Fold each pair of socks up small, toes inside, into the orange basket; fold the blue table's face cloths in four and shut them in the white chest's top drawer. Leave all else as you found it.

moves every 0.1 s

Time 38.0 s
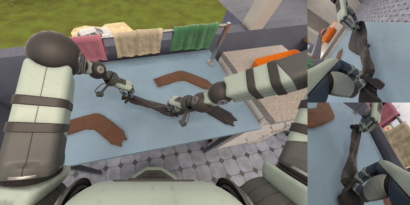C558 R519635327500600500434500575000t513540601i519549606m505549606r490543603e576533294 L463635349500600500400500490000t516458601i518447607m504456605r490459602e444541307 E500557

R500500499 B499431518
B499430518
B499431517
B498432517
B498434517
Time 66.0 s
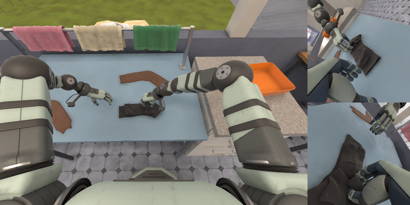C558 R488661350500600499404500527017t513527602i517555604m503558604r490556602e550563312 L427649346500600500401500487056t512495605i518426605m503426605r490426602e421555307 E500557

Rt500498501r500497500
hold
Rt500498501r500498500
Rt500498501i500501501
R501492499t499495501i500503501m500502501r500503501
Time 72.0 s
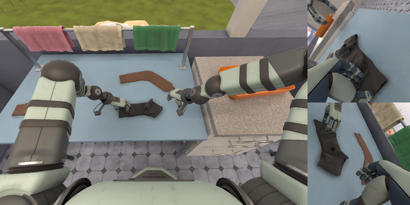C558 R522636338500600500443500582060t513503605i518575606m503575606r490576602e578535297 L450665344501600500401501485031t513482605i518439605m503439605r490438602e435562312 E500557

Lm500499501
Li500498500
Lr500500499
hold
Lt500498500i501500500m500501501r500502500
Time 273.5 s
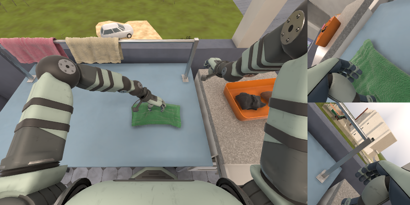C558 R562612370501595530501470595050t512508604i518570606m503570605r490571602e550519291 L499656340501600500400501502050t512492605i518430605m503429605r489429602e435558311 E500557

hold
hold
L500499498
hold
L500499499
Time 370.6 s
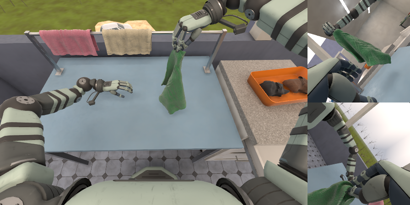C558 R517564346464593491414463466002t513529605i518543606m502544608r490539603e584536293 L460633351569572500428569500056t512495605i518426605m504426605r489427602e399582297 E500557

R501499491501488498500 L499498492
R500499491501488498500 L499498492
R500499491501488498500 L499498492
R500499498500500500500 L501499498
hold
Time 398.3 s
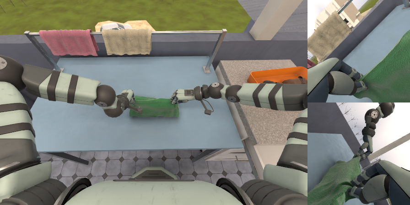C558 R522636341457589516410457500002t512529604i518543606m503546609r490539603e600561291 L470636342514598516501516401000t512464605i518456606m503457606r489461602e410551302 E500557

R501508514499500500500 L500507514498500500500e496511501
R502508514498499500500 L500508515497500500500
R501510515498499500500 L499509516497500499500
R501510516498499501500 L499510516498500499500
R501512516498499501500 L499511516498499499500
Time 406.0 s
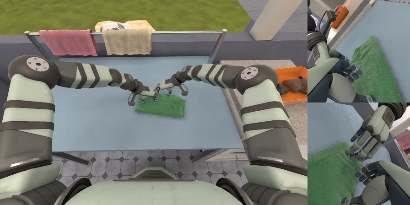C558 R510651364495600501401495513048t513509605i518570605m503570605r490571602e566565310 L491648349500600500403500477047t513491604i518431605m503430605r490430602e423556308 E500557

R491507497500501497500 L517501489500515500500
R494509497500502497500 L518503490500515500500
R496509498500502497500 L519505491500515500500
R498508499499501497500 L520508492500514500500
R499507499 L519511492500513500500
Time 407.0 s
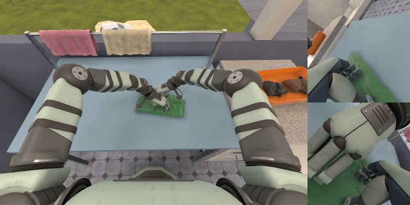C558 R507660364500600500401500516048t513509605i518570605m503570605r490571602e560570311 L504660343500600499401500516047t513491604i518431605m503430605r490430602e440566312 E500557

L500504499
L500500499501501500500
hold
L500499499500500500500
hold
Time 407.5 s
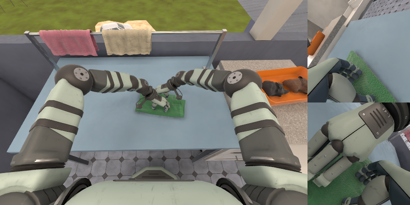C558 R507660364500600500401500516048t513509605i518570605m503570605r490571602e560570311 L504660343500600500401500516047t513491604i518431605m503430605r490430602e440567312 E500557

hold
R500499499
R501499500
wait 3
R500500498 L499500499
R500501498 L499501499
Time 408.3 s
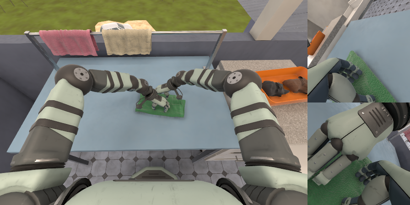C558 R508660364500600500401500516048t513509605i518570605m503570605r490571602e560570311 L504661343500600500401500516047t513491604i518431605m503430605r490430602e440567312 E500557

R500502499 L500502499
R500503499 L500503499
R500503498 L500503498
R499503498 L499502498
R499502499 L499502499
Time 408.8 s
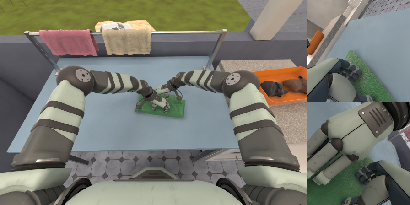C558 R508662364500600500401500516048t513509605i518570605m503570605r490571602e559572311 L504662343500600500401500516047t513491604i517431605m503430605r490430602e441568312 E500557

R500502499 L499503499
R500503498 L500503499
L500502499
hold
hold
R500502499500500500500t500503500i500496500m500497500r500497500 L500502499t500496500i500504500m500503500r500503500
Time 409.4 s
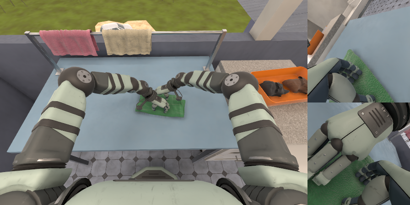C558 R508663364500600500401500516048t512509605i518569605m503570605r490571602e559573312 L504663343500600500401500516047t513491604i517431605m503431605r490430602e441569313 E500557

Rt500504500i500495500m500495500r500495500 Lt500494500i500505500m500505500r500505500
Ri500495500r500495500 L499502499i500505500r500505500
Rt500504500i500495500m500495500r500495500 Lt500495500i500505500m500505500r500505500
R500503498t500504500i500495500m500495500r500495500 Lt500496500i500505500m500504500r500505500
Rt500504500m500495500r500495500 Lt500496500m500504500r500505500
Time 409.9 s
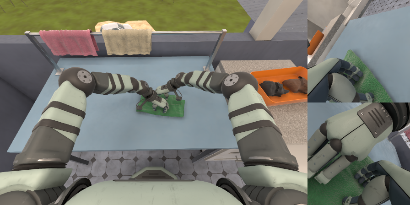C558 R507663364500600500401500516040t512511605i518563605m503564605r490563602e559573312 L504663343500600500401500516037t512486604i517437605m503436605r490437602e441569313 E500557

Rt500505500i500496500m500495500r500495500 L499503499t500496500i500505500m500504500r500505500
Ri500496500m500495500r500494500 Lt500496500m500504500r500505500
Rt501505500i500496500m500495500r500494500 L499502499t500496500i500505500m500504500r500505500
Rt501506500i500496500m500495500r500494500 Lt500495500i500505500m500504500r500505500
Ri500496500m500496500r500494500 Lt500495500i500505500m500504500r500505500
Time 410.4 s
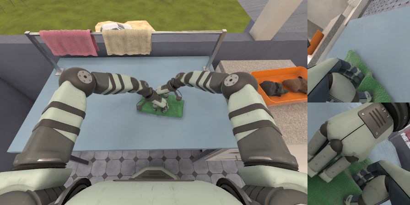C558 R507663364500600500401500516030t512514605i518558605m503557605r490555602e559573312 L504663344500600500401500516028t512482605i517442605m503441605r490445602e441569313 E500557

Rt500506499i500496500m500496500r500494500 Lt500495500i500505500m500504501r500505500
Rt500507499i500496500m500496500r500494500 Lt500495500i500506500m500504501r500505500
Ri500495500m500496500r500494500 Lt500495500i500506500m500505500r500505500
Rt500505500i500495500m500496500r500494500 Lt501494500i500506500m500506500r500505500
Rt500505500i500495500m500496500r500494499 Lt501494500i500507500m500506500r500505500
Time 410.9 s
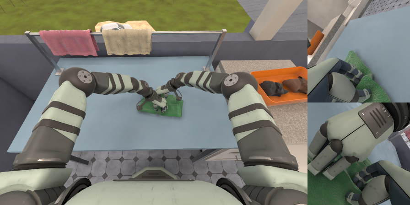C558 R507663364500600500401500516019t512520604i518553605m503551605r489546603e559573312 L505663344500600500401500516018t512478605i517447606m503447606r489452602e441569313 E500557

Rt500505500i500494500m500496500r500494499 Lt501493500i500508500m500506500r500506500
R501503499t500507500i500494500m500495500r500494500 Li500509499m500506499r500506500
Rt500507500i500493499m500495500 L498503499t501497499i500510498m500507499r500506499
R501503499i500492499m500495500 Li500505498m500507499r500506499
Rt500503499i500492499m500494500 L498503499
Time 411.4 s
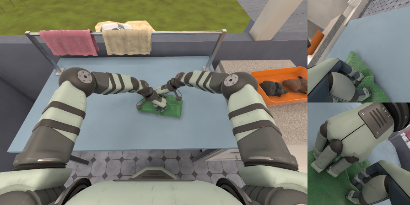C558 R507662365500600500401500516013t512522606i518548606m503546606r489539603e559573312 L505663344500600500401500517011t512478605i518454606m503454606r489459603e442569313 E500557

Ri500495499m500494500 Lt501496499m500507499
R501503499i499498499m500493499 Lt501488497i500507498m500503498
Rt501513497i499493497m500496497 Lt503473491i499515494m501507496
Rt503529491i498485494m501493495 Lt505462482i498521489m501510493
Rt505540482i498479489m501490493 Lt506460479i497522488m501512493
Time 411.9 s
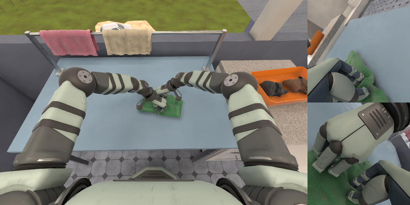C558 R507663364500600500401500516006t512523605i518542605m503542605r489538603e559573312 L505663344500600500401500517005t511475605i519458605m503456605r489460603e442569313 E500557

Rt506542478i497477487m501489493
Rm500487493 Lt507462479i497521489m502512494
Rm498487493 Lt507461479i497522489r502507497
Li497522488m501513493
Rt506539478i497475486 L498503498t507460478i497522487m502513493
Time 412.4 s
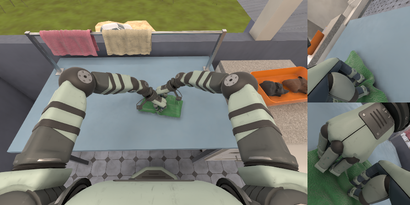C558 R507663364500600500401500516003t512527604i518543606m504543606r489538603e559573312 L505663344500600500401500517003t511474605i518459605m503457605r489462602e441569313 E500557

Rm501486493 Li497522487m502514493
hold
hold
Lt507459478
hold
hold
Lt507459477i497523487
Lm502514492
hold
hold
hold
hold
R501502500
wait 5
L498503498
hold
hold
R502498499 L498498498
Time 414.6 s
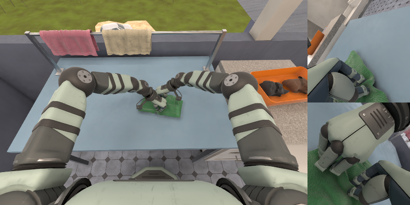C558 R507662364500600500401500515003t513527604i518543606m503542606r489538603e559573312 L505663344500600500401500517002t511474605i518459605m503458606r489462602e441569313 E500557

R502493499 L498493498
R502488500m502486492 L498489498500499500500
R501484500 L498485498500498500500
R501482499501499499500 L499483497t507459477
R501481499 L499482497500499501500
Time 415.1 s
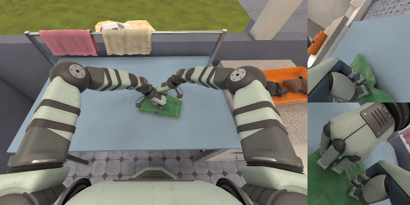C558 R507656363500600500401500514002t513528604i518543606m503542606r489538603e560567311 L504656343500600500401500515002t511473605i518460605m503458606r489462603e440564312 E500557

R501479500500499500500 L499481498500498501500
R501479500500498500500 L499480498500498500500
R499478499 L499479497500498500500
R498477498501498500500 L498479496500498500500
R498477497500498500500t505539478 L498479495500497500500
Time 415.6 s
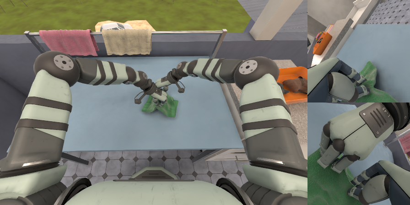C558 R507645363500600500401500511002t513528604i518543606m503542606r489538603e561559310 L504645342500600500401500511002t511473605i518460605m503458606r489462603e437555310 E500557

R498477497500498500500 L498478495
R497477497500498500500 L498478495499498500500
R497477497500498500500 L498479495499497500500
R497478497500498500500 L497479494500497500500
R496479496501497500500 L496479494500497500500e490490495
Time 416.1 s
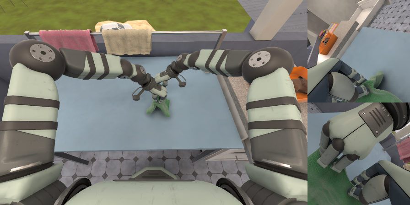C558 R505634361500600500400500507002t513528604i518543606m503542606r489538603e562551308 L503634340500600500400500507002t511473605i518460605m503458606r489462603e433547308 E500557

R494480495501497500500 L495481493500497500500
R494480494500497500500 L494482492500497500500
R493481494i496474485 L494482492500497500500
R493482494500498499500 L494483492
R493484494501498499500 L494485491500498500500
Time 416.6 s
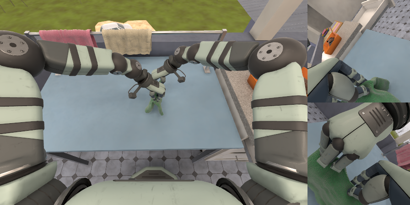C558 R501624358501600500400501502002t514528604i519543606m503542606r489538603e561545306 L500625337500600500400500503002t510473605i518460605m503458606r489461603e427540304 E500557

R494486494501498500500 L494487492500498500500
R494487494500498500500 L495488492500498500500
R495488495 L495490493499498500500
R497493497500499500500 L497493495
R500497499
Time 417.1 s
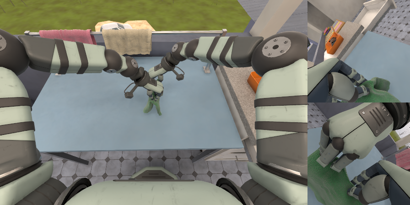C558 R498620356500600500400500500002t514528604i519543606m503542606r489538603e560541305 L498620335500600499400500500002t510473605i518460605m503458606r489461603e424536301 E500557

hold
hold
hold
R501498500
hold
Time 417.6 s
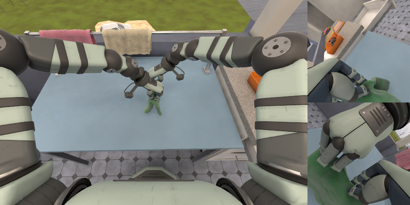C558 R498620356500600500400500500002t514528604i519543606m503542606r489538603e560541305 L498620335500600499400500500002t510473605i518460605m503458606r489461603e424536301 E500557

hold
hold
B495497500
B487493500
B477488501
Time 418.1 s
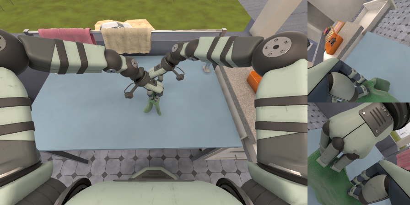C558 R498620355501600499400501500002t514528604i519543606m503542606r489538603e560541304 L498621334500600499400500500002t510473605i518460605m503458606r489461603e424536300 E500557

B468483501
B459479501
B452475501
B447473501
B443470501
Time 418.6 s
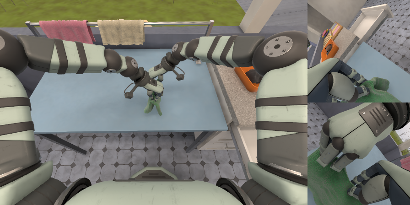C558 R498620355500600500400500500002t514528604i519543606m503542606r489538603e559541308 L498620334500600499400500500002t510473605i518460605m503458606r489461603e422535304 E500557

B441469501
B440468502
B440469502
B442470501
B446472501
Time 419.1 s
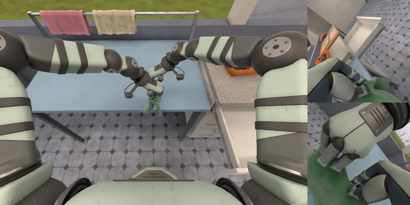C558 R498620356500600500400500500002t514528604i519543606m503542606r489538603e558541309 L498620335500600499400500500002t510473605i518460605m503458606r489461603e422536305 E500557

B451474501
B458478501
B466482501
B474486501
B483491500
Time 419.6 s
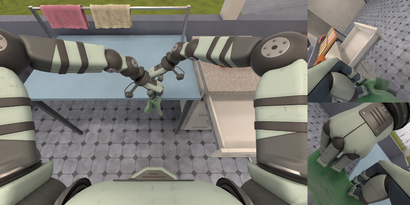C557 R498620357500600500400500500002t514528604i519543606m503542606r489538603e559542307 L497620336500600500400500500002t510473605i518460605m503458606r489461603e423536303 E500557

hold
B499496500
B500490500
B500481501
B500473500
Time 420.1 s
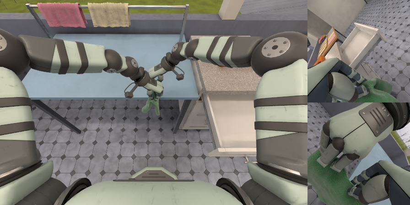C558 R499620356501600499400501500002t514528604i519543606m503542606r489538603e560541304 L498620335500600499400500500002t510473605i518460605m503458606r489461603e424536301 E500557

B500465500
B500458500
B500452500
B500447500
B500442501
